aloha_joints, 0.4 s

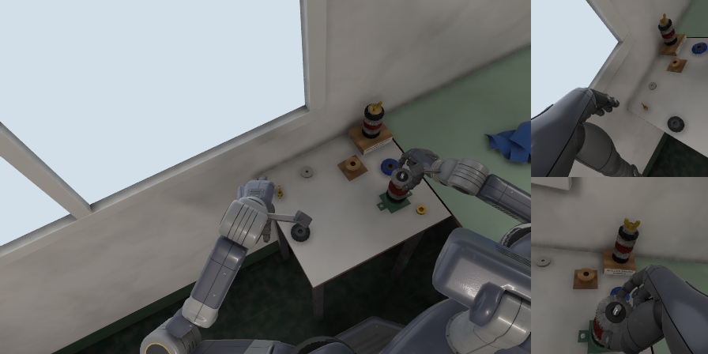R joints 86 56 -94 124 37 -69 66, 446 -245 151, 15 34 -93, 92 -40 0, 35, tips 15 13 124, 15 80 126, 7 45 63, -10 42 56, -22 42 51. L joints 48 82 -51 113 78 -96 27, 442 147 339, 0 0 -100, -87 50 0, 96, tips 15 12 123, 21 -106 124, 4 -106 125, -13 -107 122, -28 -104 102. Torso joints 535. Base. Camera 36 242 1247, 47 -12 -87, -44 -89 -11
[0.835, 1.432, -0.896, 1.970, 1.354, -1.683, 0.468, 1.00, 0.015, 0.012, 0.123, 0.021, -0.106, 0.124, 0.004, -0.106, 0.125, -0.013, -0.107, 0.122, -0.028, -0.104, 0.102, 1.502, 0.975, -1.636, 2.159, 0.644, -1.206, 1.157, 0.36, 0.015, 0.013, 0.124, 0.015, 0.080, 0.126, 0.007, 0.045, 0.063, -0.010, 0.042, 0.056, -0.022, 0.042, 0.051, 0.535, 0.000, 0.000, 0.000]

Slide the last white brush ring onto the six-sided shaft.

[0.836, 1.432, -0.896, 1.970, 1.354, -1.683, 0.468, 1.00, 0.015, 0.012, 0.123, 0.021, -0.106, 0.124, 0.004, -0.106, 0.125, -0.013, -0.107, 0.122, -0.028, -0.104, 0.102, 1.545, 0.928, -1.722, 2.129, 0.572, -1.145, 1.144, 0.20, 0.016, 0.028, 0.122, 0.016, 0.065, 0.123, 0.007, 0.045, 0.063, -0.010, 0.042, 0.057, -0.022, 0.042, 0.051, 0.535, 0.000, 0.000, 0.000]
